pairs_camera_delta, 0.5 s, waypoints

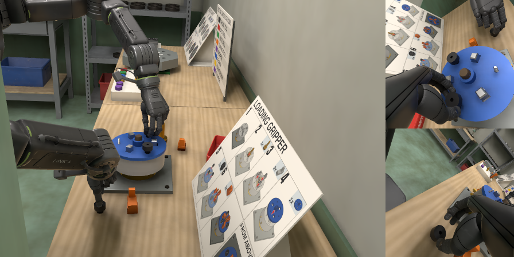R -221 159 894, -1 89 45, -24 -44 86, 33, tips 12 17 104, 20 62 105, 5 63 105, -8 34 55, -18 33 50. L -123 2 1066, -18 81 56, -55 -55 63, 22, tips 11 -23 104, 20 -58 105, 5 -57 105, -8 -34 52, -17 -33 47. Base. Camera 1447, 7 -90 -43

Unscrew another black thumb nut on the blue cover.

R: position x=+0 y=+0 z=+0 grip=+1 thumb thumb_x=+0 thumb_y=+0 thumb_z=+0 index index_x=+0 index_y=+0 index_z=+0 middle middle_x=+0 middle_y=-1 middle_z=+0 ring ring_x=+0 ring_y=+0 ring_z=+0 little little_x=+1 little_y=+0 little_z=-1 | L: position x=+1 y=-1 z=-1 rotation rx=+4.9 ry=-65.7 rz=-32.2 grip=-15 thumb thumb_x=+3 thumb_y=-13 thumb_z=-4 index index_x=-1 index_y=+8 index_z=-2 middle middle_x=+0 middle_y=+7 middle_z=-2 ring ring_x=+0 ring_y=+0 ring_z=-3 little little_x=+0 little_y=+0 little_z=-3 | base forward=+0 left=+0 turn_left=+0.0
